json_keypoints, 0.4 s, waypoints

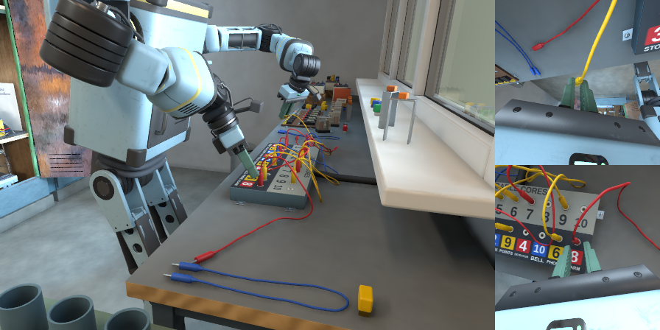R 370 -196 76, 47 19 -86, 38 -92 0, 24. L 356 326 121, -37 29 -88, -57 -82 -3, 11. Base. Camera 558 -946 347, -25 92 -32, 96 26 2
{"right": {"points": [314.2, -219.4, 180.1, 361.7, -176.2, 76.4, 378.4, -216.7, 76.4]}, "left": {"points": [400.6, 290.6, 226.2, 346.8, 313.0, 120.1, 364.4, 338.6, 121.2]}, "base": [0.0, 0.0, 0.000]}

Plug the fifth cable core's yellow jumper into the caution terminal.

{"right": {"points": [335.4, -223.9, 245.6, 354.9, -195.9, 128.4, 374.3, -235.1, 130.5]}, "left": {"points": [397.9, 269.6, 279.3, 375.5, 278.2, 161.3, 385.9, 295.2, 162.2]}}
